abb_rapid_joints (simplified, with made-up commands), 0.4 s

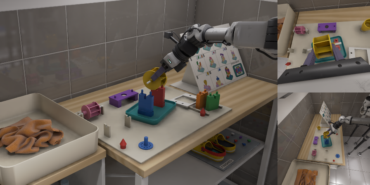R joints -97 106 93 131 114 50 -57, 692 211 174, 64 10 -76, 15 -99 -1, 49. Torso joints 639. Base. Camera 27 1183 590, 57 -73 -38, -78 -62 2
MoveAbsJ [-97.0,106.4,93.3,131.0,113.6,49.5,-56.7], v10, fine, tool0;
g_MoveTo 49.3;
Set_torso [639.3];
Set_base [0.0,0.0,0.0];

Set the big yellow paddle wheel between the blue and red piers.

MoveAbsJ [-95.8,103.9,95.9,132.0,119.0,50.4,-60.3], v60, fine, tool0;
g_MoveTo 43.4;
Set_base [0.0,0.1,0.0];
